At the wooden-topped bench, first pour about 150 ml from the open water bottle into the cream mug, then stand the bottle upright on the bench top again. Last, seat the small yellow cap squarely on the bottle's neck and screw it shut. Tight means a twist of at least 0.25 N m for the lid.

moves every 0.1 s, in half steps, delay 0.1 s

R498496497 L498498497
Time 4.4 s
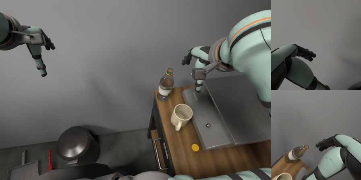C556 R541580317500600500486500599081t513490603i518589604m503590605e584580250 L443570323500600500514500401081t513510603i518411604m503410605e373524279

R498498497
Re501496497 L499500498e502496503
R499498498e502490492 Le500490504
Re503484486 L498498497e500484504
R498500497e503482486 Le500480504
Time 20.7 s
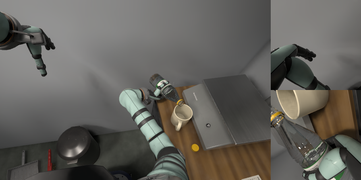C556 R540642351580466550539592500036t512513604i518562605m504562605e531635269 L443570323500600500514500401081t513510603i518411604m503410605e374512281

R499488498509500506500
R499490498509500506500
R499490498508500505500
R497488499508500505500
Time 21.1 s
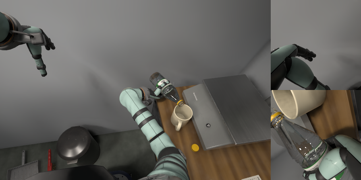C556 R541641351581466547535593507036t511514604i518562605m504562605e531635269 L443570323500600500514500401081t513510603i518411604m503410605e374512281

R499488498507500503500
R498490497505500504500
R498490497504500502500
hold
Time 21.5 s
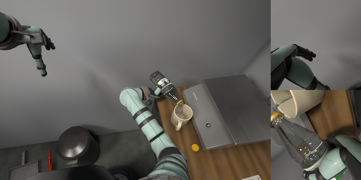C556 R540639351582466546533594511036t511514604i518562605m504562605e532635269 L443570323500600500514500401081t513510603i518411604m503410605e374512281

hold
hold
hold
hold
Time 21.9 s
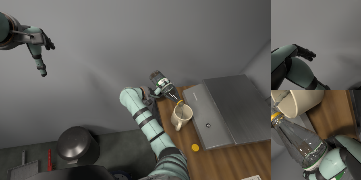C556 R541639351582465546533594511036t511514604i518562605m504562605e532634269 L443570323500600500514500401081t513510603i518411604m503410605e374512281

hold
hold
hold
hold
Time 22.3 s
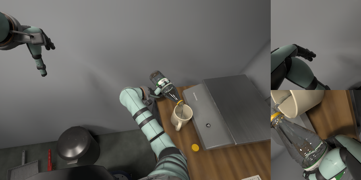C556 R541639351582465546533594511036t511514604i518562605m504562605e532634269 L443570323500600500514500401081t513510603i518411604m503410605e374512281

hold
hold
hold
hold
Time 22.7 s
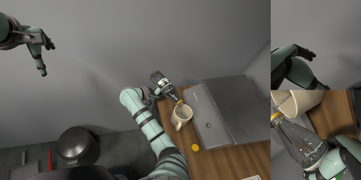C556 R541639351582465546533594511036t511514604i518562605m504562605e532634269 L443570323500600500514500401081t513510603i518411604m503410605e374512281

hold
hold
hold
hold
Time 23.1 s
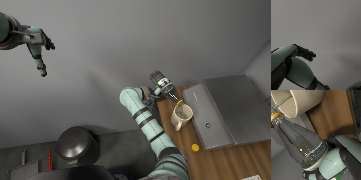C556 R541639351582465546533594511036t511514604i518562605m504562605e532634269 L443570323500600500514500401081t513510603i518411604m503410605e374512281

hold
hold
hold
hold
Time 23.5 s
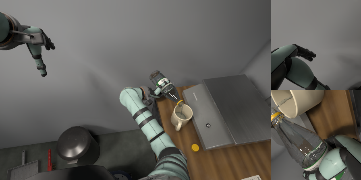C556 R541639351582465546533594511036t511514604i518562605m504562605e532634269 L443570323500600500514500401081t513510603i518411604m503410605e374512281

hold
hold
hold
hold
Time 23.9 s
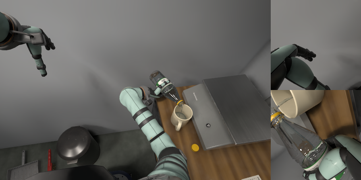C556 R541639351582465546533594511036t511514604i518562605m504562605e532634269 L443570323500600500514500401081t513510603i518411604m503410605e374512281

hold
hold
R499492498504500502500
R499490498505500504500
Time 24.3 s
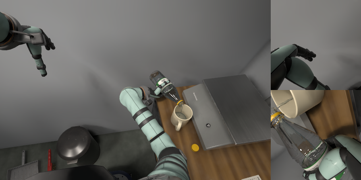C556 R541639351582465546533594511036t511514604i518562605m504562605e532634269 L443570323500600500514500401081t513510603i518411604m503410605e374512281

R498490497504500502500
R498492497504500502500
hold
hold
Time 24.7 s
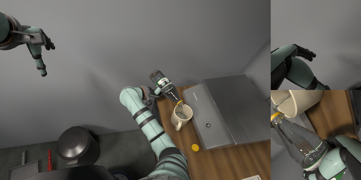C556 R540638351583466545531594514036t511514604i518562605m504562605e532634269 L443570323500600500514500401081t513510603i518411604m503410605e374512281

hold
hold
hold
hold
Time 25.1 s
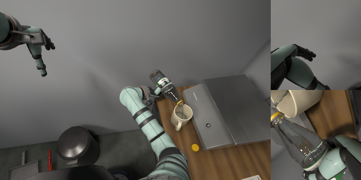C556 R540638351583466545531594514036t511514604i518562605m504562605e532634269 L443570323500600500514500401081t513510603i518411604m503410605e374512281

hold
hold
hold
hold
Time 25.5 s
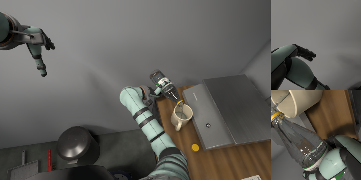C556 R540638351583466545531594514036t511514604i518562605m504562605e532634269 L443570323500600500514500401081t513510603i518411604m503410605e374512281

hold
hold
hold
hold
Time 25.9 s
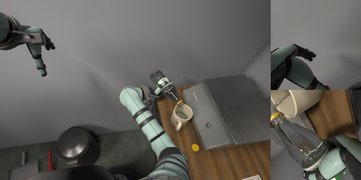C556 R540638351583466545531594514036t511514604i518562605m504562605e532634269 L443570323500600500514500401081t513510603i518411604m503410605e374512281

hold
hold
hold
hold
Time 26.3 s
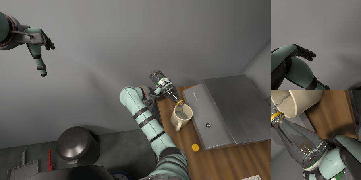C556 R540638351583466545531594514036t511514604i518562605m504562605e532634269 L443570323500600500514500401081t513510603i518411604m503410605e374512281

hold
hold
hold
hold
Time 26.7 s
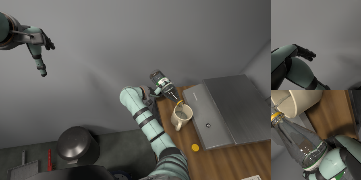C556 R540638351583466545531594514036t511514604i518562605m504562605e532634269 L443570323500600500514500401081t513510603i518411604m503410605e374512281

hold
hold
hold
hold
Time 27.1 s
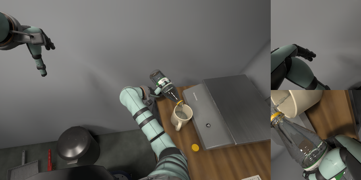C556 R540638351583466545531594514036t511514604i518562605m504562605e532634269 L443570323500600500514500401081t513510603i518411604m503410605e374512281

hold
hold
hold
hold
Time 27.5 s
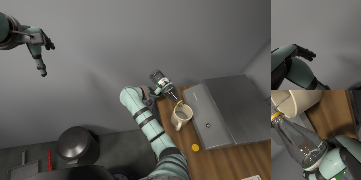C556 R540638351583466545531594514036t512514604i518562605m504562605e532634269 L443570323500600500514500401081t513510603i518411604m503410605e374512281

hold
hold
hold
R499492498503500501500
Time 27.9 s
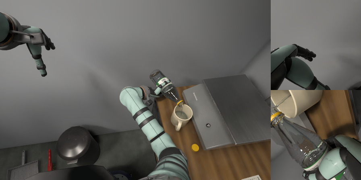C556 R540638351583466545531594514036t512514604i518562605m504562605e532634269 L443570323500600500514500401081t513510603i518411604m503410605e374512281

R501488497505500504500
R500488496507500503500
R500490496507500503500
R499490498
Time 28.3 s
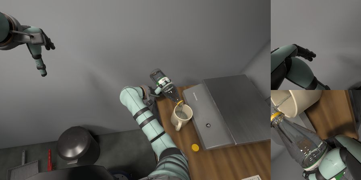C556 R541637351583466544530594517036t512514604i518562605m504562605e532634268 L443570323500600500514500401081t513510603i518411604m503410605e374512281

R499490498
R499492498501500502500
hold
hold
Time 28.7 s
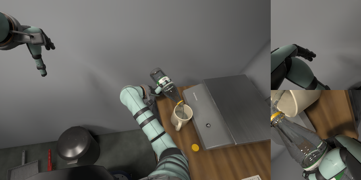C556 R541636351584466543529594518036t512514604i518562605m504562605e533634268 L443570323500600500514500401081t513510603i518411604m503410605e374512281

R498498497
R498504497494500494500
R499512498485500491500
R499518498478500488500
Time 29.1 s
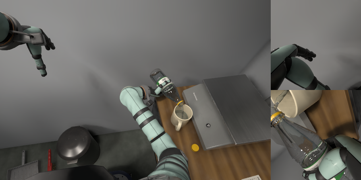C556 R541638351583465545531594515036t512514604i518562605m504562605e532634268 L443570323500600500514500401081t513510603i518411604m503410605e374512281

R498518497473500484500
R500512496470500483500
R501502494470500483500e493500507
R501498494470500483500i499480495m500487496
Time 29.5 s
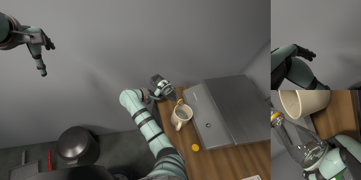C556 R541642351579466552542591496036t511514604i518562605m504562605e530635269 L443570323500600500514500401081t513510603i518411604m503410605e374512281

R502496496470502483500
R501494497471502485500
R502492499471502485500
R503490501470504483500
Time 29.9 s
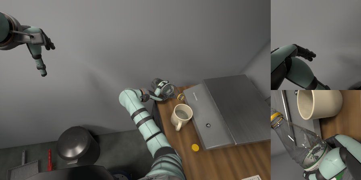C556 R541642351575470559554580473036t511514604i519562605m504562605e527636269 L443570323500600500514500401081t513510603i518411604m503410605e374512281

R501490502469504484500
R501490502470504486500
R502490503471504485500
R504488502471504485500
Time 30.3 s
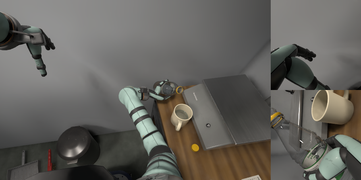C556 R542641352574475563560566456036t511513604i519562605m504562605e524636270 L443570323500600500514500401081t513510603i518411604m503410605e374512281

R504488502469504484500e490498511
R502490503469504484500
R502490503471504485500
R502492503471504485500
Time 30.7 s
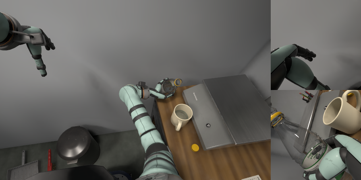C556 R543640353573482566566546440036t511513604i519562605m504562605e521636272 L443570323500600500514500401081t513510603i518411604m503410605e374512281

R502494503470504486500
R502494503471504485500
R502494503472502487500
R501496502475502487500
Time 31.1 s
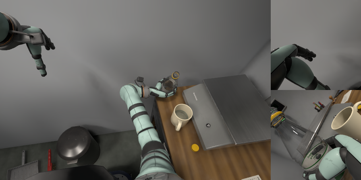C556 R544640355573489567568524430036t511513604i519562605m504562605e518635274 L443570323500600500514500401081t513510603i518411604m503410605e374512281

R501496502479502490500
R501498502483502492500
R500500500486502493500
R499506498488502493500
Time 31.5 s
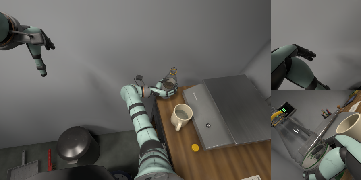C556 R544640355574494567568508427036t511513604i518561605m504562605e516635275 L443570323500600500514500401081t513510603i518411604m503410605e374512281

R501514497491502497500
hold
hold
R498496497
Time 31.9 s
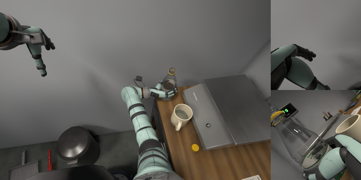C556 R545643355574496567567502426036t512513604i518561605m504562605e515635276 L443570323500600500514500401081t513510603i518411604m503410605e374512281

hold
hold
hold
hold
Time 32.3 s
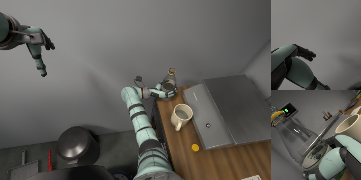C556 R545643355574496567567502426036t512513604i518561605m504562605e515635275 L443570323500600500514500401081t513510603i518411604m503410605e374512281

R499500498498500501500
R499506498497500502500
R499508498498500504500
R499506498498498504500
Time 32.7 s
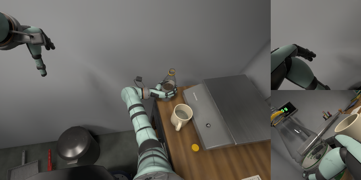C556 R545645355574497567567502426036t512513604i518561605m504562605e515635276 L443570323500600500514500401081t513510603i518411604m503410605e374512281

R499504498
R498502497
hold
hold
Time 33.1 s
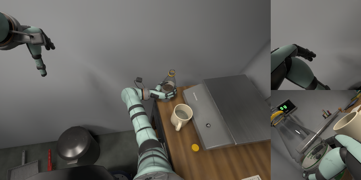C556 R545646356574499567568502426036t512513604i518561605m504562605e515635275 L443570323500600500514500401081t513510603i518411604m503410605e374512281

R499496498
hold
Rt502520497i499486497m500490498
Rt500507499i500495499m500497499
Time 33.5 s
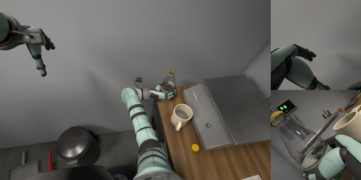C556 R545646356574499567568502426036t512513604i518562605m504562606e515635276 L443570323500600500514500401081t513510603i518411604m503410605e374512281

Rt500499500i500501500m500501500
Rt500499500i500501500m500501500
Rt500499500i500501500m500501500
Rt500499500i500501500m500502500
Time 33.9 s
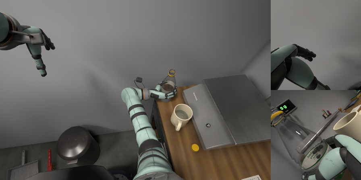C556 R545646356574499568568502426043t511509604i518565605m504564606e515635276 L443570323500600500514500401081t513510603i518411604m503410605e374512281

Rt501497500i500505500m500507499
Rt501491501i500512500m500514499
Rt502484500i499519499m500517499
Rt501483499i499521498m500517500
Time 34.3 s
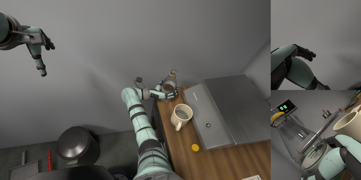C556 R545646356574499568568502426058t512503604i519574605m504574605e515635276 L443570323500600500514500401081t513510603i518411604m503410605e374512281

Rt501489499m499513500
Rt500496499i500505499
Ri500499501
hold
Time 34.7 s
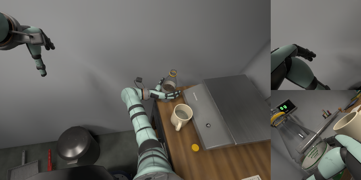C556 R544646356574499567567502426081t513490603i518591604m503590605e515635276 L443570323500600500514500401081t513510603i518411604m503410605e374512281

hold
hold
hold
hold
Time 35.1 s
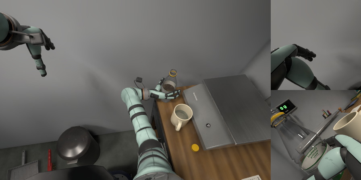C556 R545646356574499568568502426081t513490603i518588605m503590605e515635276 L443570322500600500514500401081t513510603i518411604m503410605e374512281

hold
hold
Ri500502499
hold
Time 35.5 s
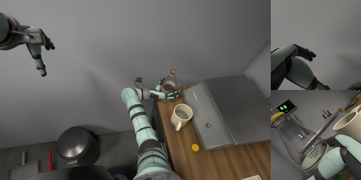C556 R545646356574499568568502426081t513490603i518588605m503590605e515635276 L443570323500600500514500401081t513510603i518411604m503410605e374512281

hold
hold
Ri500503499
Ri500504499
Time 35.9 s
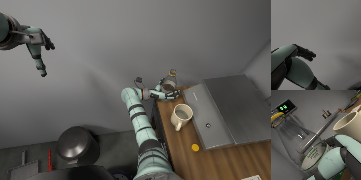C556 R545646356574499568568502426081t513490603i518587605m503590605e515635276 L443570322500600500514500401081t513510603i518411604m503410605e374512281

hold
hold
hold
hold
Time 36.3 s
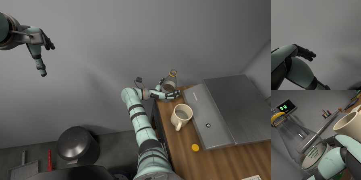C556 R544646356574499568568502426081t513490603i518590604m503590605e515635276 L443570323500600500514500401081t513510603i518411604m503410605e374512281

hold
hold
hold
Ri501501500
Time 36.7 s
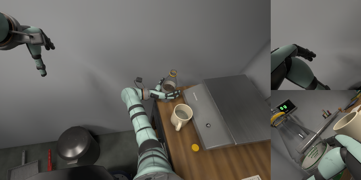C556 R545646356574499568568502426081t513490603i518590604m503590605e515635276 L443570322500600500514500401081t513510603i518411604m503410605e374512281

hold
hold
Ri500499500
hold
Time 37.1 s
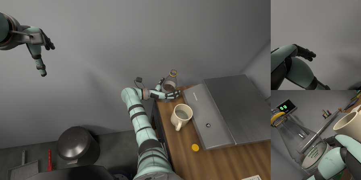C556 R544646356574499568568502426081t513490603i519590604m503590605e515635276 L443570323500600500514500401081t513510603i518411604m503410605e374512281

hold
hold
hold
hold
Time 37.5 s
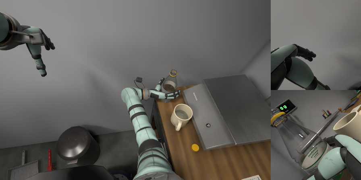C556 R544646356574499567567502426081t513490603i518589604m503590605e515635276 L443570323500600500514500401081t513510603i518411604m503410605e374512281

R497496495
R481492481
R467488467e485512474
R456482454499496498500e485518458
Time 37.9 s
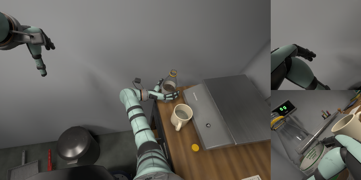C556 R542646353574499568568502426081t513490603i518589604m503590605e514636274 L443570323500600500514500401081t513510603i518411604m503410605e374512281

R455478448496492498500e485524443
R466474451490482499500e503524434
R482470457484472498500e535518432
R503466467481464496500e569508434
